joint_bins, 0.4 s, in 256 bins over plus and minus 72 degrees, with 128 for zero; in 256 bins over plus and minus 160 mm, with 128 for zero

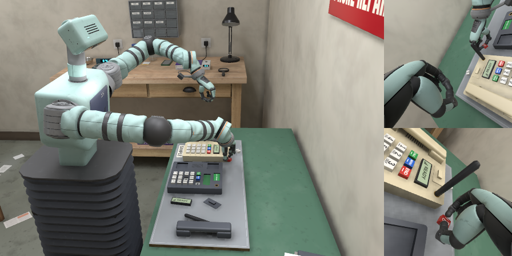R joints 91 26 -92 62 117 -40 -5, 591 41 50, 1 -1 -100, 46 89 0, 5, tips 15 26 91, 16 49 92, 5 38 53. L joints 93 89 -81 117 101 -58 45, 496 253 214, 0 -1 -100, -91 42 0, 0, tips 14 -33 90, 17 -43 91, 6 -37 57. Torso joints 258. Base. Camera 578 -1141 756, -10 90 -43, 99 10 -3

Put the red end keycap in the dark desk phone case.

117 134 152 125 158 87 75 0 128 128 128 128 128 128 128 128 128 128 128 128 128 128 128 127 1 128 128 128 128 128 128 128 128 128 128 128 128 128
